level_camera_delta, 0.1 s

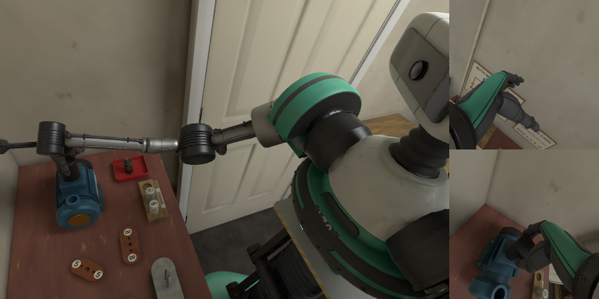R -356 625 494, -1 100 -1, -34 1 94, 43, tips 14 18 124, 24 76 125, 6 75 125, -10 42 56, -22 41 51. L -61 242 -74, -90 30 33, 37 8 93, 96, tips 15 12 123, 21 -106 124, 4 -106 125, -13 -107 122, -28 -104 102. Base. Camera 1671, 12 69 71, 98 -18 0

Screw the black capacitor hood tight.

R499499500501538499485t504529493i498485497m500487496r499502499l500500500 L499500501500500500500 B500500500
